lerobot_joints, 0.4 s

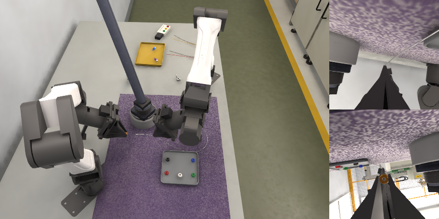R joints 144 -22 146 67 148 102, 28 -125 63, 58 63 -52, -74 67 -1, 13. L joints 63 16 112 47 33 -84, 109 -52 47, -72 -42 -55, 51 -86 -1, 0. Camera 457 -416 768, -42 50 -76, 77 64 0
{"right_j1.pos": 143.8, "right_j2.pos": -22.4, "right_j3.pos": 145.9, "right_j4.pos": 66.9, "right_j5.pos": 148.2, "right_j6.pos": 101.6, "right_grip.pos": 18, "left_j1.pos": 62.7, "left_j2.pos": 16.4, "left_j3.pos": 112.0, "left_j4.pos": 47.1, "left_j5.pos": 33.4, "left_j6.pos": -84.3, "left_grip.pos": 0}

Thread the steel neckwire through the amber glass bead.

{"right_j1.pos": 143.4, "right_j2.pos": -22.4, "right_j3.pos": 146.1, "right_j4.pos": 66.7, "right_j5.pos": 148.5, "right_j6.pos": 101.6, "right_grip.pos": 15, "left_j1.pos": 62.1, "left_j2.pos": 16.2, "left_j3.pos": 112.1, "left_j4.pos": 47.7, "left_j5.pos": 32.8, "left_j6.pos": -85.2, "left_grip.pos": 0}
